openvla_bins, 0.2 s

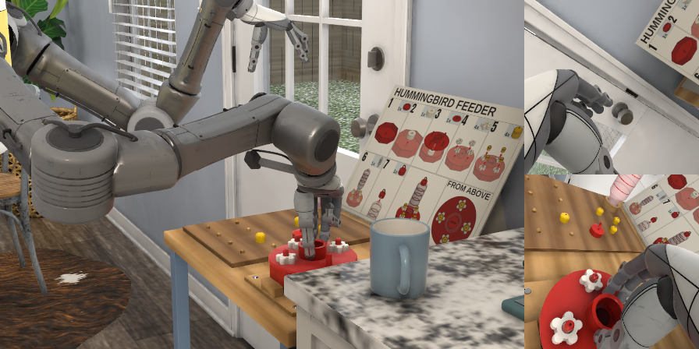R 83 115 1280, 0 97 25, 31 -24 92, 38, tips 14 24 134, 26 79 136, 7 78 135, -11 47 60. L 36 -254 1774, 13 84 52, -96 23 -13, 104, tips 9 10 133, 25 -112 135, 6 -113 135, -11 -113 131. Base. Camera 508, -1 -97 -25

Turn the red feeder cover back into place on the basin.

128 132 129 128 128 128 58 128 128 128 128 128 128 128 128 128 128 128 128 128 128 128 128 128 128 255 128 128 128 128 128 128 128 128 128 128 128 128 128 128 128
